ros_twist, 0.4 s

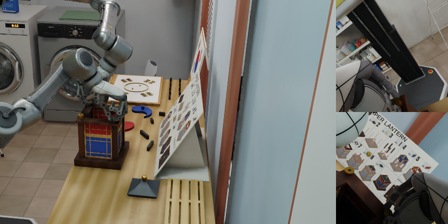R 575 -54 195, 1 0 -100, 98 21 1, 3, tips 17 40 133, 28 66 136, 6 53 130, -11 47 60. L 462 69 195, 0 0 -100, 98 22 0, 7, tips 17 -39 134, 25 -66 136, 6 -57 133, -11 -47 60. Base. Camera 848 -1397 842, -6 91 -41, 100 9 4

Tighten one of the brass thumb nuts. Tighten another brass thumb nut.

right_twist: {linear: {x: -0.002, y: 0.003, z: 0.002}, angular: {x: 0.00, y: 0.00, z: 0.00}}
right_gripper: {position: 0.006}
right_thumb: {thumb_x: -0.003, thumb_y: -0.045, thumb_z: 0.018}
right_index: {index_x: 0.010, index_y: 0.037, index_z: 0.012}
right_middle: {middle_x: -0.003, middle_y: -0.010, middle_z: -0.008}
right_ring: {ring_x: 0.000, ring_y: 0.000, ring_z: 0.000}
left_twist: {linear: {x: -0.002, y: -0.001, z: 0.000}, angular: {x: 0.00, y: 0.00, z: 0.00}}
left_gripper: {position: 0.009}
left_thumb: {thumb_x: 0.000, thumb_y: 0.041, thumb_z: 0.013}
left_index: {index_x: 0.004, index_y: -0.037, index_z: 0.011}
left_middle: {middle_x: 0.000, middle_y: -0.001, middle_z: 0.000}
left_ring: {ring_x: 0.000, ring_y: 0.000, ring_z: 0.000}
cmd_vel: {linear: {x: 0.000, y: 0.000}, angular: {z: 0.000}}
